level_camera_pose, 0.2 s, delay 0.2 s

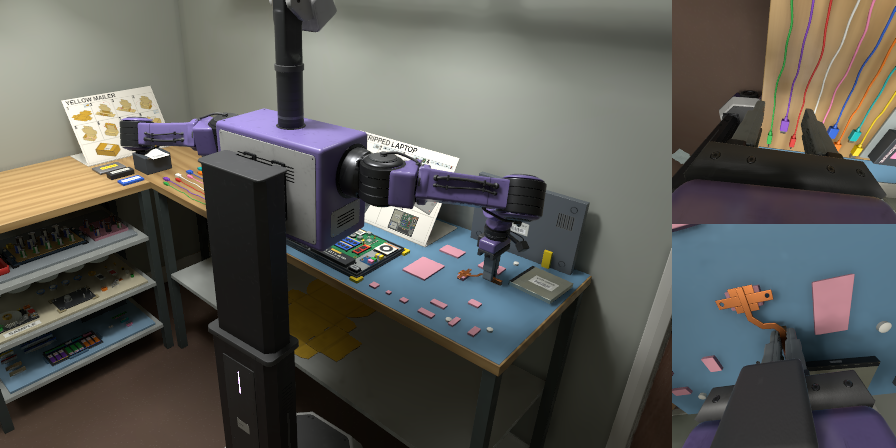R 448 818 1313, -1 100 0, 70 1 71, 10. L -383 758 1747, 0 100 0, 70 0 72, 52. Base. Camera 840, 0 45 89, 100 -1 0
R612704578499600500570501571010 L404690687500600500570500572052 B500500500

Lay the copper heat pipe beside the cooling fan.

R603693584499600500570501571000
